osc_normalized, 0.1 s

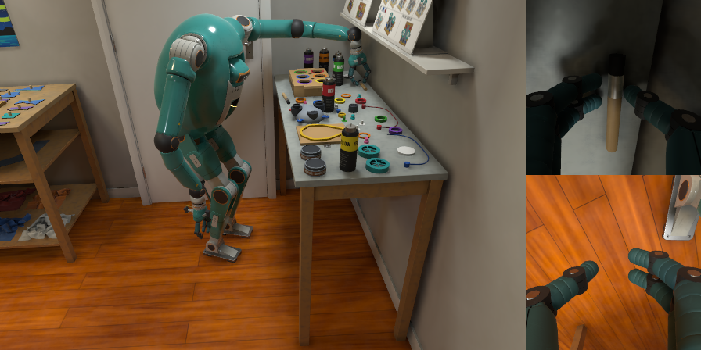R 42 -311 327, -1 -1 -100, -1 100 -1, 30, tips 0 -24 145, 12 23 147, -12 23 147. L 625 460 842, 20 7 -98, 92 33 22, 21, tips 0 19 146, 12 -19 147, -12 -19 146. Base. Camera 785 -1496 1435, -30 81 -51, 95 32 -4

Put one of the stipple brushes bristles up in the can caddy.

[0.000, 0.000, 0.000, 0.000, 0.000, 0.000, 0.54, 0.000, 0.000, 0.000, 0.000, 0.000, 0.000, 0.000, 0.000, 0.000, 0.000, 0.000, 0.000, 0.000, 0.000, 0.000, 0.80, 0.000, -0.014, 0.000, 0.000, 0.013, 0.000, 0.000, 0.010, 0.000, 0.000, 0.000, 0.000]
